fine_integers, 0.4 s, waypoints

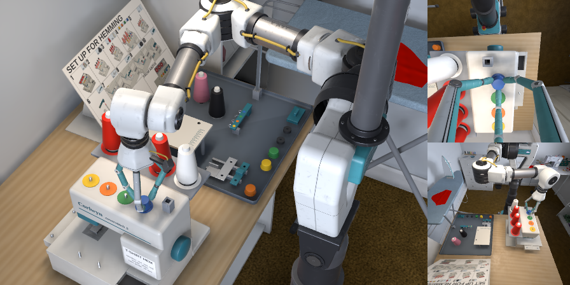R 419 79 1046, 1 0 -100, 55 84 0, 25, tips 0 -20 199, 16 8 199, -16 8 199. Base. Camera -166 853 2243, 32 -61 -72, -89 -46 0
41946,7921,104595,8961,30057,28,2501,0,-2050,19858,1622,849,19919,-1579,844,19906,0,0,0

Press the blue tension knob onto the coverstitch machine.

41815,7902,102484,8964,30061,28,840,0,681,18834,-1828,-994,18263,1768,-991,18222,3,3,0
